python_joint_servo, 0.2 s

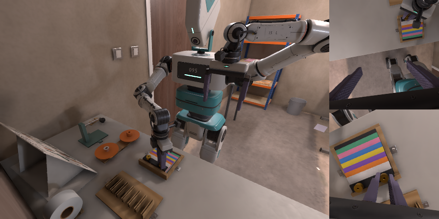R joints 67 -3 -71 63 60 -97 90, 498 48 56, 0 0 -100, 49 87 0, 24. L joints -22 130 56 123 135 -89 60, 304 216 350, 0 0 -100, 0 -100 0, 128. Torso joints 382. Base. Camera 904 367 623, -71 -52 -47, -59 80 0
right.servo_j([1.168, -0.058, -1.235, 1.099, 1.048, -1.684, 1.574])
right.gripper.move(0.024)
left.servo_j([-0.388, 2.268, 0.972, 2.150, 2.348, -1.557, 1.044])
left.gripper.move(0.128)
torso.move(0.382)
base.move(0.000, 0.000, 0.000)

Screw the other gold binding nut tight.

right.servo_j([1.138, -0.069, -1.183, 1.098, 0.994, -1.712, 2.071])
right.gripper.move(0.000)
